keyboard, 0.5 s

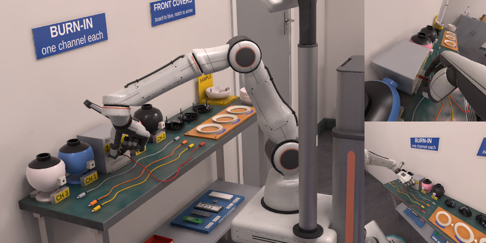R -268 683 1757, -32 93 18, 50 0 87, 2, tips 25 53 154, 25 90 156, 9 63 90, -15 60 80, -32 59 73. Base. Camera 1537, -2 31 95, 100 7 0

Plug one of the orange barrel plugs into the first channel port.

> d81 r34 w18 i3 e15 j4 z7 thumb 0 -2 0 index 0 -4 0 middle 0 -1 11 ring 1 -4 10 little 1 -3 6
